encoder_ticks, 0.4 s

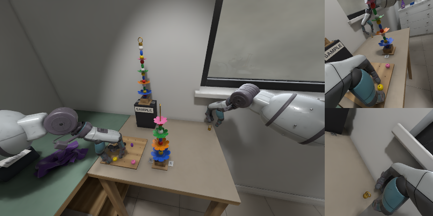R joints 110 50 -71 99 63 -65 17, 852 -208 860, 7 -12 -99, 86 50 0, 32, tips 21 32 153, 34 84 154, 9 84 154. L joints 99 86 -70 130 97 -50 -8, 539 283 828, -11 -9 -99, -64 77 0, 14, tips 21 -34 153, 23 -82 155, 9 -54 93. Torso joints 294. Base. Head 10 30. Camera 264 15 1268, 85 15 -50, 17 -99 0
3301,2615,1240,3176,2769,1311,2240,32,21,32,153,34,84,154,9,84,154,3174,3025,1247,3529,3151,1479,1955,14,21,-34,153,23,-82,155,9,-54,93,294,0,0,2048,2160,2388

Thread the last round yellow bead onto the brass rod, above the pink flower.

3301,2615,1240,3176,2769,1311,2240,31,22,32,153,34,85,155,9,85,154,3173,3025,1247,3529,3152,1482,1953,7,21,-39,153,23,-78,155,9,-54,93,294,0,0,2048,2160,2388
